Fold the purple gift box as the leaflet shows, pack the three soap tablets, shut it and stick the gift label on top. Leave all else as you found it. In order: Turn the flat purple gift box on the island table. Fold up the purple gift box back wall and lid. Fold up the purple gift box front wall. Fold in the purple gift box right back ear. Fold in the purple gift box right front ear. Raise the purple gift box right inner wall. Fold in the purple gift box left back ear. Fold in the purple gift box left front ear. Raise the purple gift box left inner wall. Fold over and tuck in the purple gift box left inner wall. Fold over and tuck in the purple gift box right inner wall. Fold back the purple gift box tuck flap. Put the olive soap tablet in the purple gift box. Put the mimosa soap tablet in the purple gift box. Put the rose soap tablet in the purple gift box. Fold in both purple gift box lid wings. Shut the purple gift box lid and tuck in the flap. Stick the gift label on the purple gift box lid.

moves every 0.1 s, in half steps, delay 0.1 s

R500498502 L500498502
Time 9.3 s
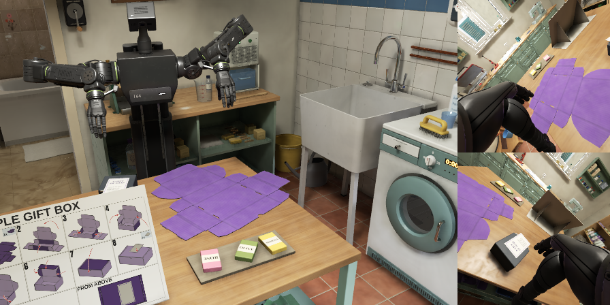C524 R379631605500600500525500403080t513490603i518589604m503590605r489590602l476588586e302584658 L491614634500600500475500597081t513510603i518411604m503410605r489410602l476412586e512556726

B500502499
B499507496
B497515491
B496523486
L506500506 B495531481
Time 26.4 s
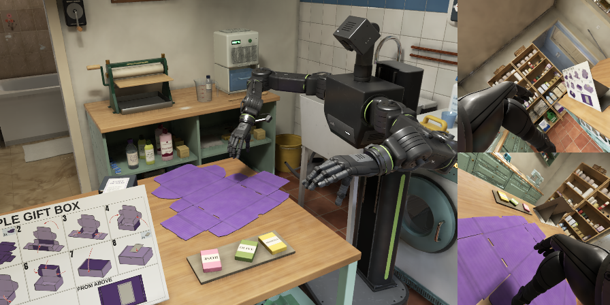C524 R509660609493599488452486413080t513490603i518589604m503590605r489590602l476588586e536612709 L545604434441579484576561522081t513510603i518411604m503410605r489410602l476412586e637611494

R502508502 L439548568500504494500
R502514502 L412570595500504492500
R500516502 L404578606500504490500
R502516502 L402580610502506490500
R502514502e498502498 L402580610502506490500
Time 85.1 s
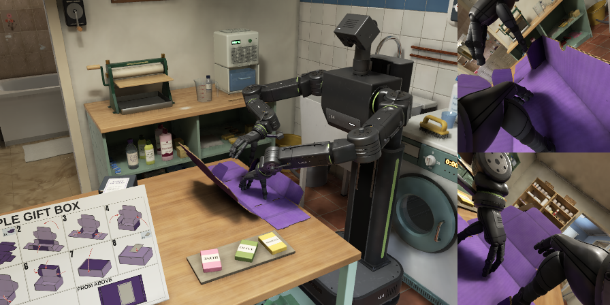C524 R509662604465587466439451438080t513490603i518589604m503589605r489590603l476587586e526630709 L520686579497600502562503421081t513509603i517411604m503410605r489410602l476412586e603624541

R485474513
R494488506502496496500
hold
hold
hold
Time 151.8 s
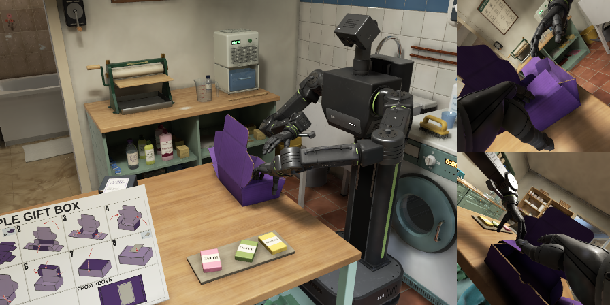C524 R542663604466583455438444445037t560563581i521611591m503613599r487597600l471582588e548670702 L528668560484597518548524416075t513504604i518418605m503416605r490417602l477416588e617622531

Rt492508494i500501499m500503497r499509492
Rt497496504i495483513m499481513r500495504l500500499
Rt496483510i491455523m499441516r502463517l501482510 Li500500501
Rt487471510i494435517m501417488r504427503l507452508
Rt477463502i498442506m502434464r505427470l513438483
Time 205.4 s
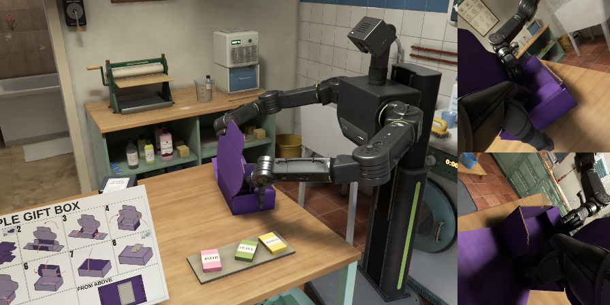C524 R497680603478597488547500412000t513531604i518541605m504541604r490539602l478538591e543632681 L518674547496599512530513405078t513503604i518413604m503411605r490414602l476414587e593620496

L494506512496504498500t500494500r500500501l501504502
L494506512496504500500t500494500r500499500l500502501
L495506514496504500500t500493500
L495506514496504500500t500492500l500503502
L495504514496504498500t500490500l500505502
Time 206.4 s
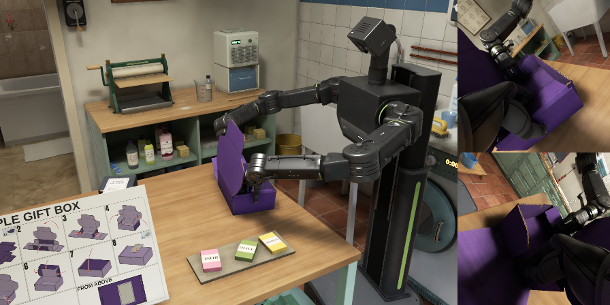C524 R497680603478597488547500412000t513531604i518541605m504541604r490539602l478538591e543632681 L516676552498600507525508403060t513484605i517411604m503411605r490415602l477426592e587620500

L498518504496502496500t500488498
L500522502496500494500t500487497i500505501m500504500r500502501
L500522502496500494500t500488497m500503500e487502514
L500522502t501487497i500503501m500503500r500502500
L500520502496500496500t501487497r500501500
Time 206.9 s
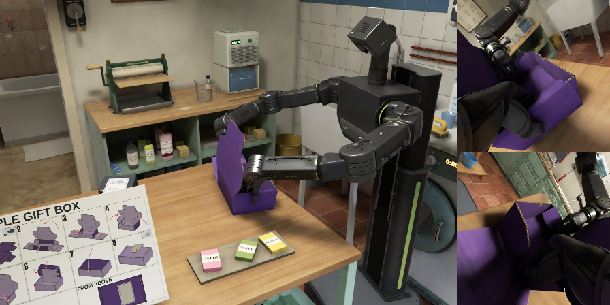C524 R497680603478597488547500412000t513531604i518541605m504541604r490539602l478538591e543631681 L515678552501600505524505403051t513480604i517417606m503415605r490418603l477419590e585620502

L500520500t501486497i500503501
L502518500496500496500t501486497i500504501m500503501
L502518498i500505501r500502500
L502518498496500494500
L502518498
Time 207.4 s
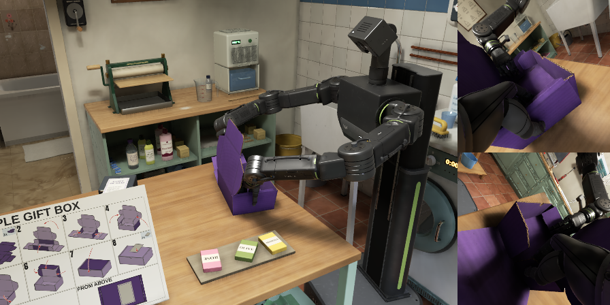C524 R497680603478597488547500412000t513531604i518541605m504541604r490539602l478538591e543632681 L515679552502600504524504403051t513479604i518415606m503415605r490417602l477419589e585620503

L502518498
L502516498496500496500t500494499i500502501m500501501r500501501
L502516496t500497499i500501500m500501500
L502514496494500496500
L502514496494500494500
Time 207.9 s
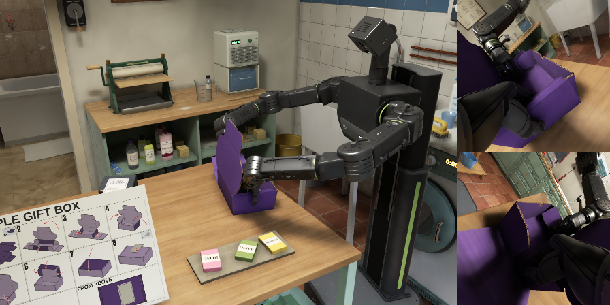C524 R497680603478597488547500412000t513531604i518541605m504541604r490539602l478538591e543632681 L515679551504600505524504403052t513478604i518413605m503413605r490415602l477419589e584621503

L502512496t500497500i500503501r499502501
L502512494
L504512492494500496500
hold
hold
Lm500504502r500503501
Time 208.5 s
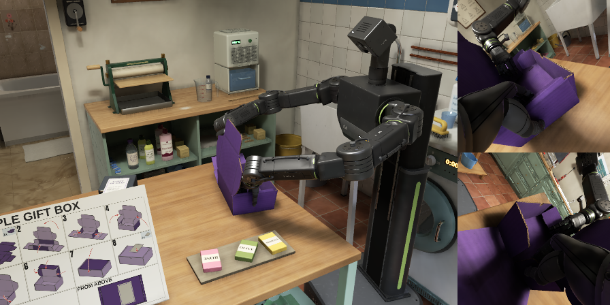C524 R497680603478597488547500412000t513532604i518541605m504541604r490540602l478538591e543632681 L515679551505600503524502403052t513477604i518412604m503411604r490414602l477419589e584620503

Li500505502
hold
Lm500505501r500503501
hold
Rt501524489i497479489m500499500
Rt500506498i499495498m500499500r500499500
Rt500499500i500501500m500501500r500501500l500501500
Rt500499500m500502500r500502500l500502500
Rt500499499i500502500r500503500l500503500
Rt500499500i500504501m500503500r500503500l500503500
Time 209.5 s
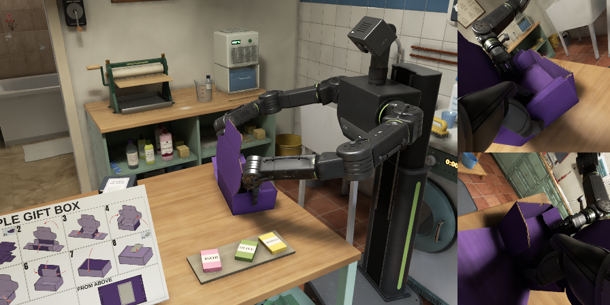C524 R497680603478597488547500412001t513529604i517542605m503542604r490540602l478539591e543632681 L515679551505600503524502403052t513476604i518412604m503411604r490413602l477419589e584620503

Rt500495500i500511500m500508500r500510500l499508501
Rt500488500i500520499m500513500r500514500l498517501
Rt500489500i500517498m500513500r500511500l499515500
Rt500495500i500509499r500509500
Rt500501501i500501501m500504501l501506499
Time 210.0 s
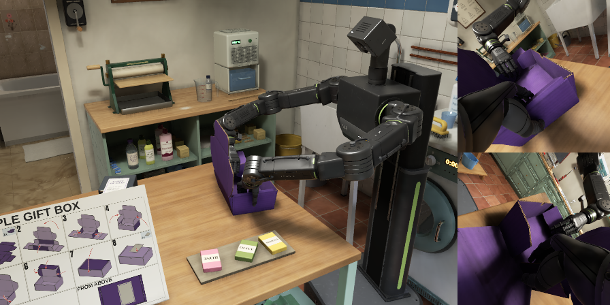C524 R497681604478597488548500412025t513519604i517558605m503555605r490554602l476555592e543632681 L515679551505600503524502403052t513476604i518412605m503411604r490413602l477419589e584620503

Rt500502500
hold
hold
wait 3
R502496500
R502492500
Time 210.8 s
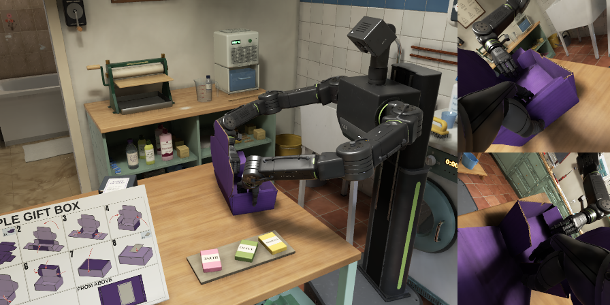C524 R497681604478597488548500412027t513519604i517559606m503559605r490559602l477561591e543632681 L515679551505600503524502403052t513476604i518412605m503411604r490413602l477419589e584620503

R502488498
R500480498 Lr500502501
R500454498
R502426498500502500500
R504404498502508498500
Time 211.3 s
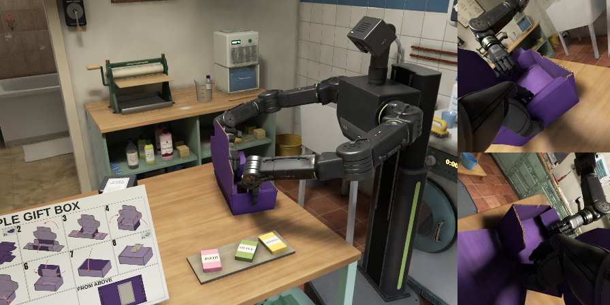C524 R497676604478597488547500412027t513519604i517559606m503559605r490559602l477561591e543631681 L515679551505600503524502403052t513476604i518412605m503411604r490413602l477419589e584620503

R506402498506522496500
R512420496512540490500e497450514
R516444497516558489500e497448514 Li499506502
R518468497519570485500
R518482497521576485500
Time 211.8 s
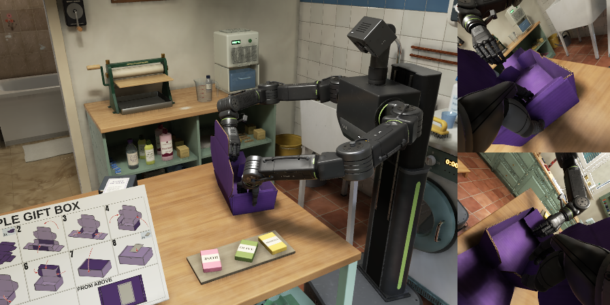C524 R499661604481598499527505404027t513519604i517559606m503559605r490559602l477561591e542622684 L515679551505600503524502403052t513476604i518412605m503411604r490413602l477419589e584620503

R518490495521578485500
R518494495521578485500
R518496495521578485500 Lr500502500
R518496497521578485500
R518496497516578489500e493474480
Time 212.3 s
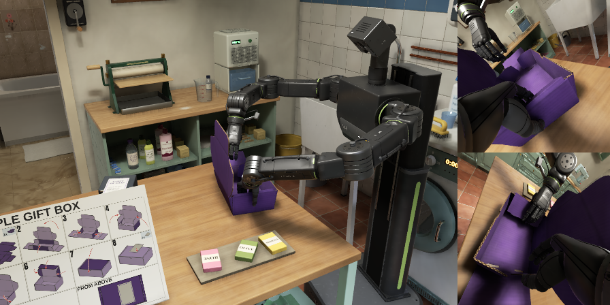C524 R503659604497598520476518405027t513519604i517559606m503559605r490559602l477561591e542615684 L515679551505600503524502403052t513476604i517412605m503411604r490413602l477419589e584620503

R518500499508576494500e496478490 Lm500505502r500503501
R518502497494574506500e504482510
R520508499483572517500e509498526
R520508499477572525500e511506530
R520508497473572529500
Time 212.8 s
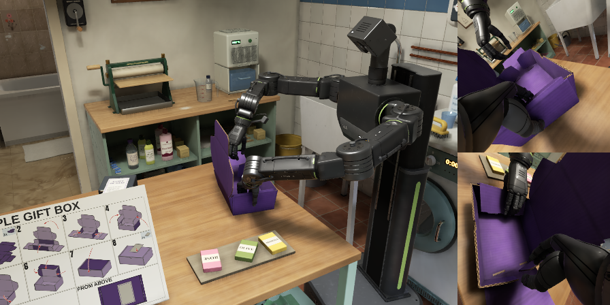C524 R506659604506598519433518428027t513519604i517559606m503559605r490559602l477561591e542611684 L515679551505600503524502403052t513476604i517412605m503411605r490413602l477419589e584620503

R522508495473570531500e504504510
R522510495473570531500e500484500
R522508495473568531500e495472484 Li500505502
R518508497475560527500e493470476 Lr500502500
R512504496481544519500e493472476
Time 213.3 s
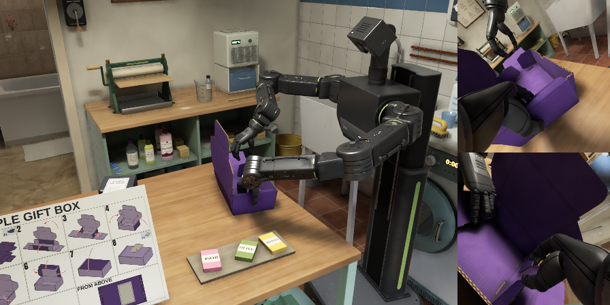C524 R510662603488599500405489471027t513519604i517559606m503559605r490559602l477561591e542609685 L515679551505600503524502403052t513476604i518413605m503411605r490413602l477419589e584620503

R508504498490526512500e495478482
R504502498 Lr500503501
hold
R502500498500502500500
Lm500505501
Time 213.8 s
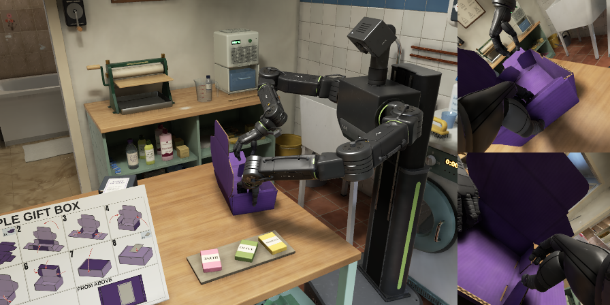C524 R511662603483598497403483483027t513519604i517559606m503559605r490559602l477561591e542606683 L515679551505600503524502403052t513476604i518413605m503412605r490413602l477419589e584620503

Lt500498499
hold
Rt500497501i500505500m500501500
Rt499484502i501520499m500512500r499506501l500502500
Rt499467497i500535493m500528497r499521500l499511499
Rt498459488i500539488m500542490r499539493l498524495
Rt499466484i500532485m500536487r500538489l497533487
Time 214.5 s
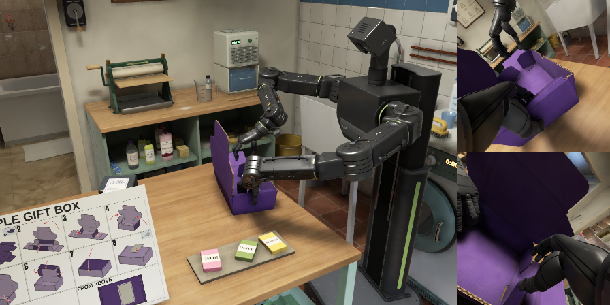C524 R511662603483599497403483483058t512504606i518578605m503572605r489567603l477564591e542606682 L515679551505600503524502403052t513477603i518413605m503412605r490414602l477419589e584620503

Rr501530486l498529484
Rt502492493m500511493l500517487
Rt502497497r500508495l501508492
Rr500503498l500504495
R500510500494498498500l500503496e502502506
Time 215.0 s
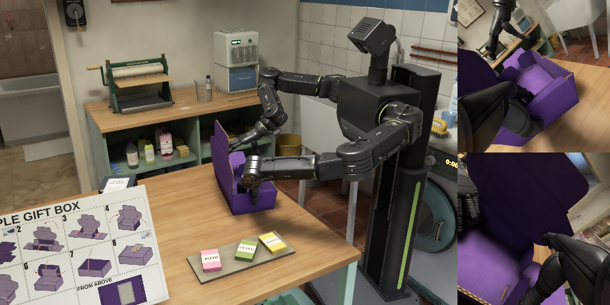C524 R511662603483599497403483483080t512469590i518610590m503610592r490610588l475601575e542606682 L515679551505600503524502403052t513477603i518413605m503412605r490414602l477419589e584620503

R498526502484498493500l499503496e505502516
R496540502476496491500l499503496e509512528
R496548504474496489500e511524530
R498544502480498491500
R500534500
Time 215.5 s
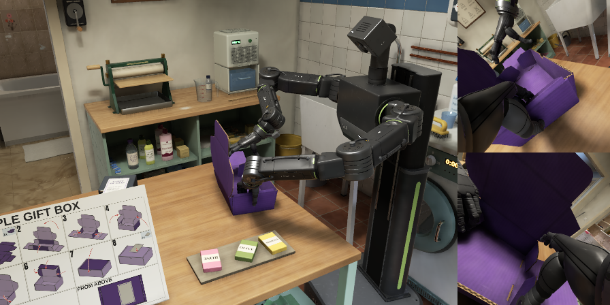C524 R510667603487598487403485483080t513469589i518610590m503610591r490611588l475603572e543607686 L515679551505600503524502403052t513477603i518413605m503412605r490414602l477419589e584620503

R500526500
R500522498 Lr500502500
R500520498
R502520498
Lr500503501
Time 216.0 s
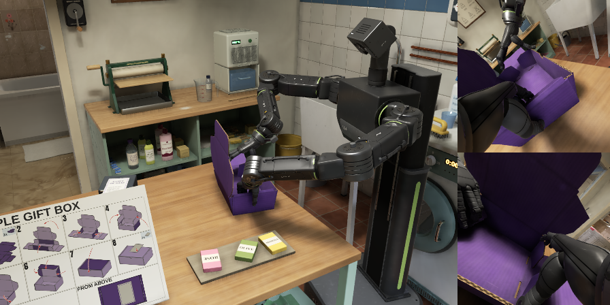C524 R510673603490598482402487483080t513468589i518610590m503610591r490611588l475604572e543612687 L515679551505600503524502403052t513477603i518413605m503412605r490414601l477419589e584621503

R500514498
Rt499500500
Rt498501500
Lr500502500
hold
Rt498501501 L502510496t500499500i500503501m500503501
L502504500i500501500m500501500r500500501l500499500
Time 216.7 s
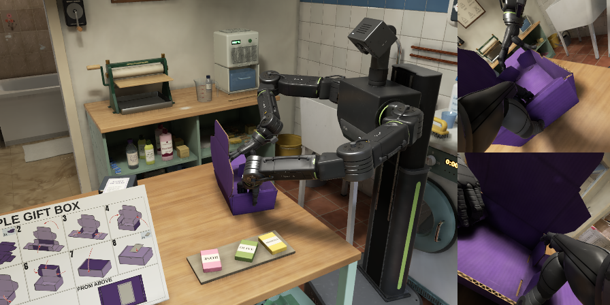C524 R511673603490598482402487484080t514468588i518610590m503611591r490611588l474604571e543612687 L515679551505600503524502403052t513477603i517413605m503412605r490414601l477419589e584621503

L500496504t500501500i500499500m500499500r500499500
R498508498 L500494506t500502500i500499499m500499500r500499500l500499499
Rt498501501 L500494508t500502500m500498500r500498500l500498499
R498506500 L498492508t500502500r500497500
L498492508t500502500i500498499r500498500l501500500
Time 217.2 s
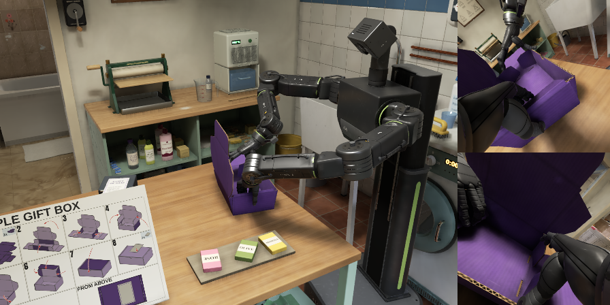C524 R511673602491598482402488483080t513469588i518610590m503611591r490611588l474604571e543612687 L515678552506600502524500403055t512480604i517414605m503410605r490411602l477417588e584620504

L498490508i500496499r500501500l500501500
Rt498501502 L500490510m500501501r500503500l500502501
L500492510i501496498m500503500r500504500l500502501
L500492510i501497499m500504500r500504500l500502501
Rm501499501 L500492510r500503500l500502501
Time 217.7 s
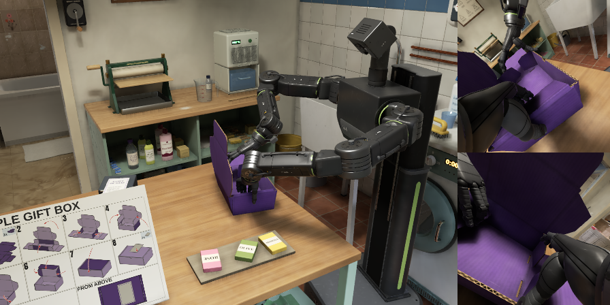C524 R510673602491598482402488483080t512469590i518610590m503611591r490611588l474604571e543612687 L515677553506600501524500403061t512485604i518412604m503411605r490413601l477419589e583619504

Rt499500500 L500490510t501495499i500499500m500503500
L500490510t501493499r500502500
L498490510t502492499i499502501
L498492512t502491499i500502501m500502501
Rt501500500m500499500 L498492512t502489498i500503501
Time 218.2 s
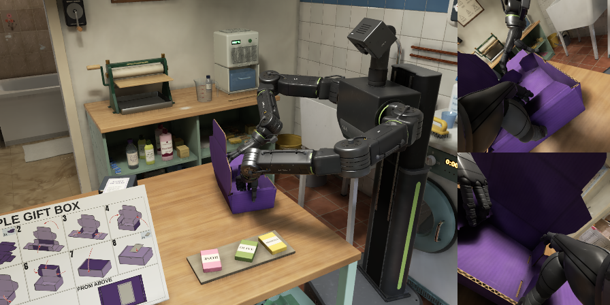C524 R510673602491598482402488483080t511469589i518610590m504611591r490611588l474604571e543611687 L514675554506600501524500403062t512487604i518411604m503413605r490416601l477420590e583619505

L500494510t502488498i500504501m500502501
Rm499499500 Lt503486497i500504500
Rt502500500 Lt504485497i500504500m501502500
Lt504484497r500501500
Rt503500500 Lt504483497r500503500
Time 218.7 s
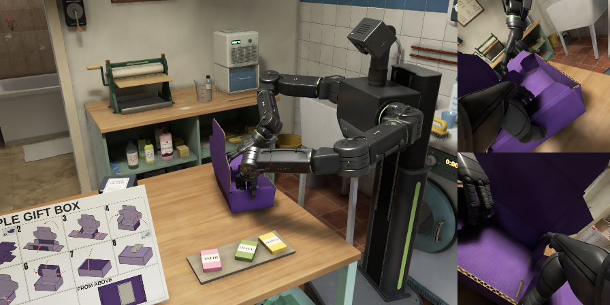C524 R510673602491598482402488483080t511469589i518610590m503611590r490611588l474605571e543611687 L514674555506600501524500403059t511487604i518416605m503414605r490417601l477420590e582618505

Rt504500500m500499501 Lt505482497i500502501r500504500
hold
Lt505481497
Rt502505504i500495504m500495504r500495504l502495505 Lt505480497i500502501m500499500r500501501
Rt501510508i500490508m500489508r500489508l502491510 Lm499499500
R500506500t501512510i500488509m500487510r500488509l502493507 Lt505479497
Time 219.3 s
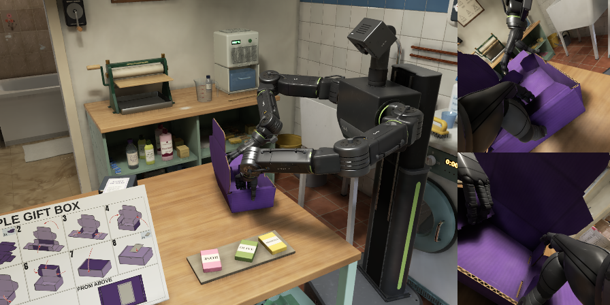C524 R510673603491598482402488483080t511469589i518607592m503609593r490608590l476601575e543611688 L514674555506600501524500403057t511485604i518417606m504414605r490419602l477420590e582618505

R500506500t502507507i500496503m500497502r500496503l500499500 Lt505481496i500503500
Rt503504502i500503497m500504496l500502498 Lt506480496m500501500r500502500
R498506500 Lm500503500
Lm500504500
R500502500t504507505i500497502m500498502r500497502l500497503 Lm500504500r500502500
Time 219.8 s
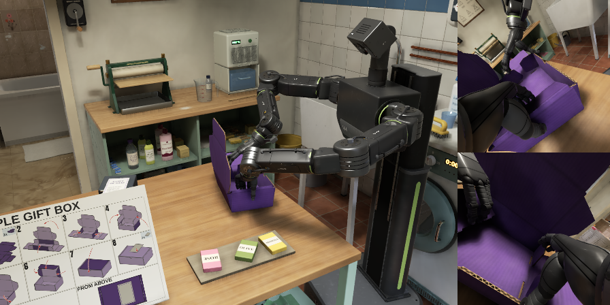C524 R510673603491598482402488483080t509471590i518604594m503605594r489602595l476599577e543611688 L514674555506600501524500403053t513483605i518417605m503416605r490420602l477420590e582618505

Lt505482495r500502500
R500500500l500498502 Li499502500m500503500r500502500
Lm500503500
R500500498 Lt504483495i499502501m500504500
R500500498t503505503i500499501m500499501r500499501l500499501
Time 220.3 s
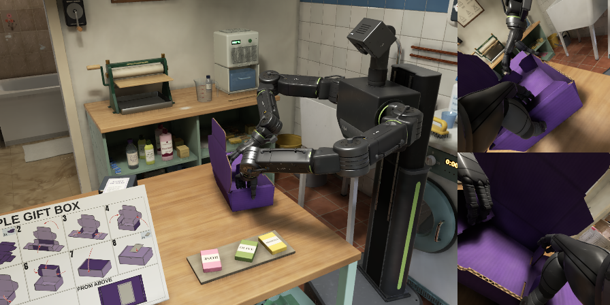C524 R510673603490598482402487483080t510475595i518600597m503603597r489599597l476596580e543611688 L514674555506600502524500403050t515479604i517417605m503416605r490420602l477420590e582618505

Lt501488496i500504501
R502496500m500499501r500498501 Lt500489497i500505501m501506500
Rt500503501i500498501m500498501r500498501l500499501 Lt499490497r500503500
Rt500504502i500496502m500496502 Lt498491497i500505501m501507500
Rt500506503i500496502 Lt498492497i500506501r500503501
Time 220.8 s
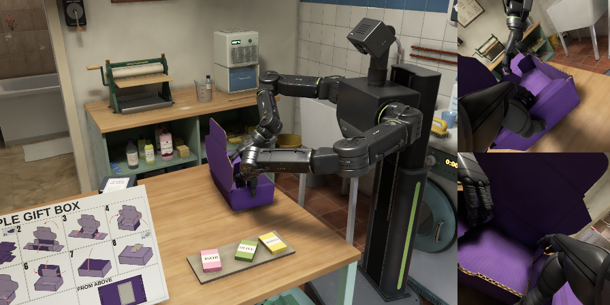C524 R510673602489598482402486483080t512481598i518598598m503601598r489597598l476595581e543612687 L514674556506600502524500403048t516477603i517416605m503416605r490420601l477420590e582618505

Rt500506503i500496502m500496502 Lt497492498m500507501
Rt500503501i500498501m500498501r500496502l500497502 Lt497493498m500507501
Rt500501501i500499501r500496503l500496503
Rt500501501i500499501m500499501r500496502 Lt498493498i501505501m501507500
R502500500t500503501i500498501m500498501r500497502l500498502 Lt498494498r500502500
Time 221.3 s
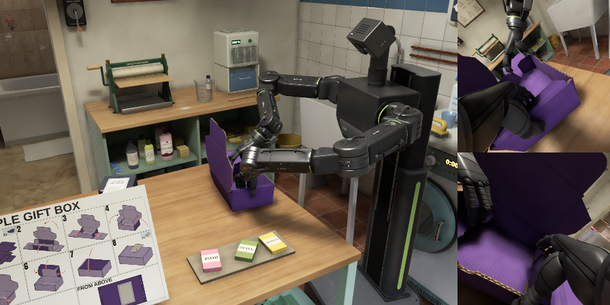C524 R510673602489598482402486484080t513485600i518594600m503597600r489594600l476591583e543612687 L514674556506600502524500403048t514479604i517418606m503418605r490421602l477420590e582618505

Rt500505502i500496502m500497502l500498501
Rt500506502m500497502r500498501l500498502 Lt497494499
Rt500506502i500496502m500497502r500498501 Li500503501r500501500
Rt500508502i500496502m500497501r500497501l500499500 Lt498494499
Rt500492497i500506498m500503499r500506497l500505496 Lr500499500
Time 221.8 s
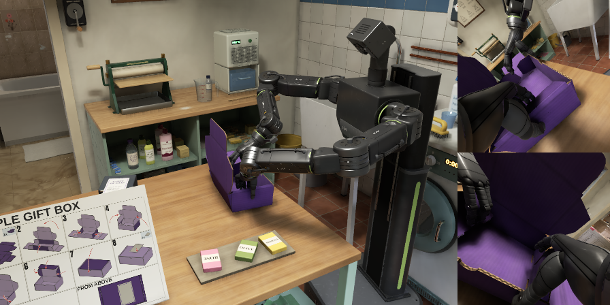C524 R510673602489598482402486483080t513492603i518589603m503592603r489590602l476587586e543612687 L514674556506600502524500403048t512480604i517419606m503420605r490422602l477420590e582618505

Rt500488496l500507495 Li501502500r500498500
Rl500506496 Lt499494499i501501500m500504501
Rt500497499 Lt499495499m500503501
Rt500501500 Lt500495498
Lm500503500
Li500500499
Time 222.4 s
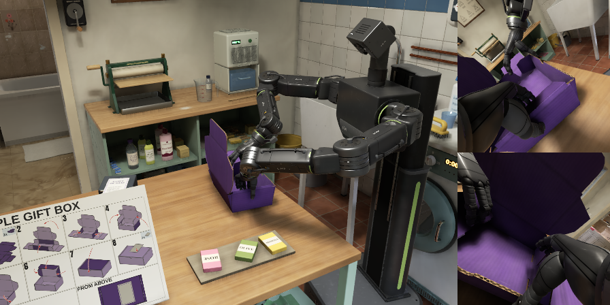C524 R510673602489598482402486483080t513482599i518596601m503596602r489597599l476594581e543612687 L514674556506600502524500403048t512480603i518419606m503420606r490420602l477420590e582618505

Lm500502500
hold
Lt501496499i500499500
Lt501497500m500502500
hold
Lm500502499
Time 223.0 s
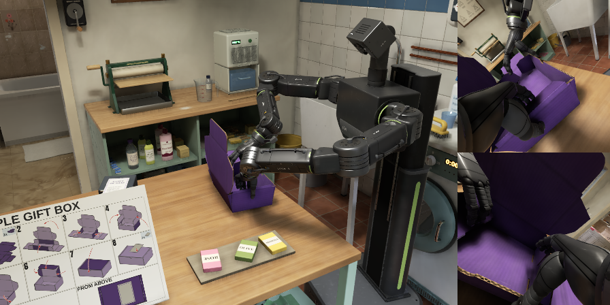C524 R510673602489598482402486483080t513483599i518596601m503596602r489597599l476594581e543612687 L514674556506600502524500403048t512480603i518418605m503419605r490420602l477420590e582618505

hold
Lt501498499
hold
hold
Lt500498500
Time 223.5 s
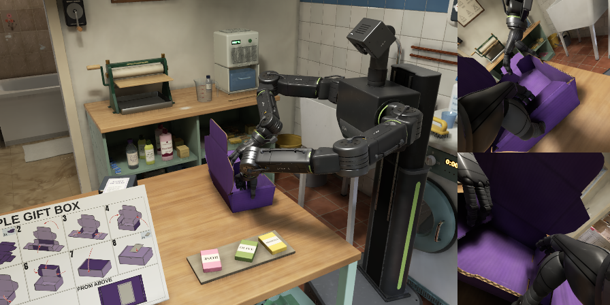C524 R510673602489598482402486483080t513483599i518596601m503596602r489597599l476594581e543612687 L514674556507600502524500403049t513480603i518418605m503419604r490420602l477420590e582618505

Lt500499500
Lm499501501
hold
hold
hold
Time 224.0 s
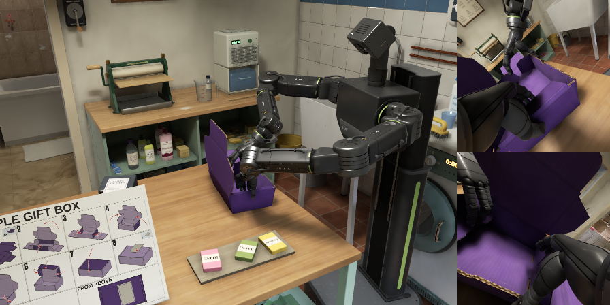C524 R510673602489598482402486483080t513483599i518596601m503596602r489597599l476594581e543612687 L514674556507600502524500403049t513480603i518419605m503419605r490420602l477420590e582618505

Li499502500
Lt500499500i499503500m500501500
Li500504500
hold
Li500503501
Lm501500500
hold
hold
Li500503500
hold
hold
Li500503501
hold
hold
Lm500501500
Li500504500m500502500
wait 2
R502494500t500498499i500502498m500502498r500502498l500502499 L502500500
R502490500t500493496i500507494m500508494r500507494l499506494 L502504500
R502488502t497489492i500513490m500512491r500512491l498508492 L502508500
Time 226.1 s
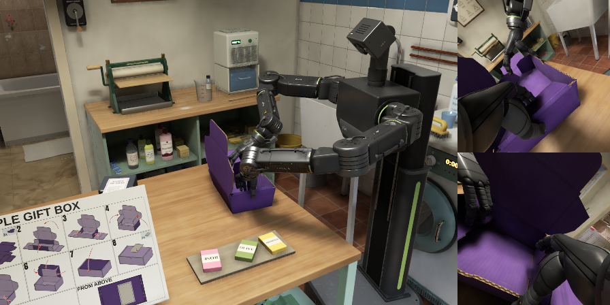C524 R510673602489598482402486483080t513482599i518596600m503596601r489597598l476595581e543612687 L514674556507600502524500403047t513481604i517422606m504421605r490420602l477420590e582618505

R502486504t499489491i500512491m500512491r501509494 L502514500
R500488508t501493493r500508494 L502518500i500502500
R496490510l499503496 L502520500
R494496512l499503496 L504522500m499500500
R493500514 L504522500
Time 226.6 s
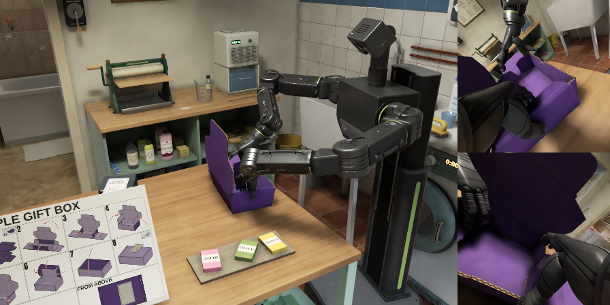C524 R510671603489598482402486483080t512469589i518610590m503610591r489610588l475601575e544611688 L514676556506600502524501403047t513481604i518422605m504421605r490420602l477420590e582619505

R494502512 L502522500
R494504512l499503496 L502522498
R496506510
R496506508 Lt499497500m500503501
hold
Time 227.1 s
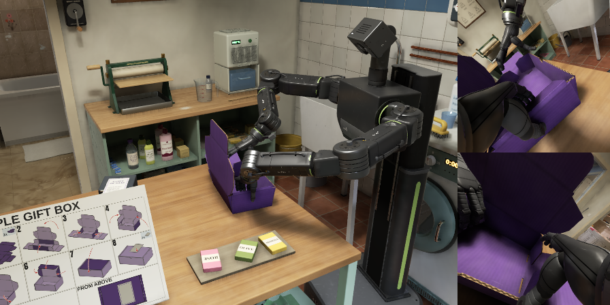C524 R508671606489598482402486483080t513469589i518610590m503610591r489611588l474603573e545611690 L514677556506600503524502403049t513482604i518421605m503419604r490420602l477420590e582621506

Rl500503497 Li499505502m500504501
R500500500
Lm500505501
Lt500496499i500507501
Lm500506501
